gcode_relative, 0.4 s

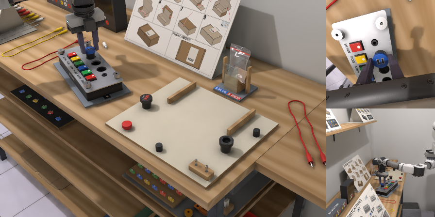R 704 174 83, -1 0 -100, 94 -33 -1, 34. Base. Camera -36 -823 736, 59 54 -60, 66 -75 -4

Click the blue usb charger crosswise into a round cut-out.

G91 G1 X0.0 Y0.1 Z-19.3 A0.0 B0.0 C0.0 S0.2
